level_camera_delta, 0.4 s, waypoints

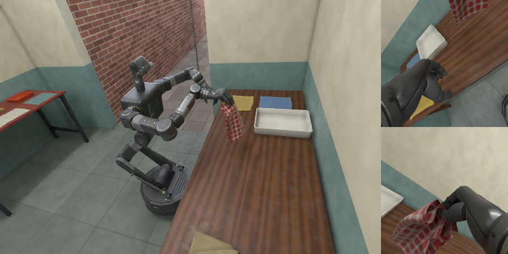R 159 623 1073, 65 73 -21, 69 -68 -23, 0, tips 18 35 126, 22 51 126, 2 47 125, -12 44 120, -27 49 109. L 46 783 1385, -6 100 6, -91 -8 40, 43, tips 15 -18 124, 21 -76 126, 4 -76 126, -13 -76 122, -28 -78 109. Base. Camera 986, -8 58 81, 99 13 0

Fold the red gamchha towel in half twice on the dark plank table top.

R471499490508505519500t502540480i497479489m503490494r501499500l500500500 L500500500500500500499t500500500i500501500m500501500r500500500l500501500 B500500500
